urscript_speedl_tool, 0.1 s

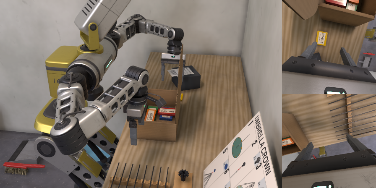R -17 716 1012, 0 100 0, -20 0 -98, 110. L 141 773 1516, -7 94 -34, -98 0 20, 77. Base. Camera 858, 0 49 87, 100 1 0

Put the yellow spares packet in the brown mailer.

speedl(in_tool([0.000, 0.000, 0.000, 0.00, 0.00, 0.00]), a=5) # right
rq_move(0) # right
speedl(in_tool([-0.003, -0.005, 0.019, 0.00, 0.00, 0.00]), a=5) # left
rq_move(76) # left
set_base([0.000, 0.000, 0.00])
